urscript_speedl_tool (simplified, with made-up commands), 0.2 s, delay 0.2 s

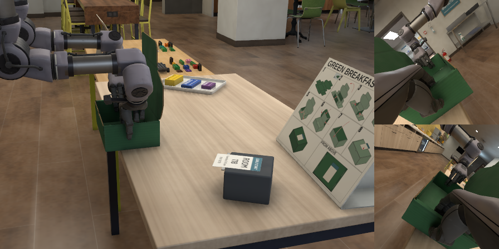R -172 495 1236, -2 100 6, -27 -7 96, 21, tips 15 28 123, 22 64 124, 5 64 123, -12 42 59, -27 39 53. L -235 493 1463, 10 96 -26, -26 28 93, 5, tips 16 -35 123, 21 -55 125, 5 -55 126, -12 -44 55, -28 -40 51. Base. Camera 1345, 0 35 94, 100 -1 0

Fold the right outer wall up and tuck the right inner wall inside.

right: speedl(in_tool([-0.002, -0.008, -0.004, 0.04, 0.00, -0.01]), a=5)
right: rq_move(250)
right: set_thumb([0.000, 0.023, -0.009])
right: set_index([-0.001, -0.016, -0.003])
right: set_middle([0.000, -0.016, -0.006])
right: set_ring([0.000, 0.000, 0.000])
right: set_little([0.000, 0.000, 0.000])
left: speedl(in_tool([0.000, 0.000, 0.000, 0.00, 0.00, 0.00]), a=5)
left: rq_move(255)
left: set_thumb([0.000, 0.000, 0.000])
left: set_index([0.000, 0.000, 0.000])
left: set_middle([0.000, 0.000, 0.000])
left: set_ring([0.000, 0.000, 0.000])
left: set_little([0.000, 0.000, 0.000])
set_base([0.000, 0.000, 0.00])
